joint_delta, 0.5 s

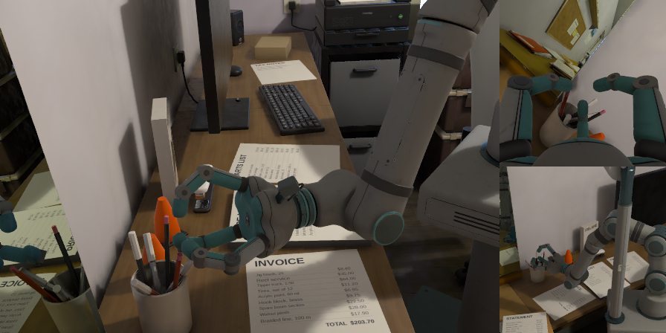R joints -72 9 55 91 10 -71 78, 342 614 194, 47 88 8, 87 -47 14, 42, tips 0 -31 161, 26 16 161, -27 16 161. Camera -105 968 590, 58 -67 -47, -78 -63 -5

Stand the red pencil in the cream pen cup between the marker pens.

R468336493667533502485500t500500500i500500500m500500500
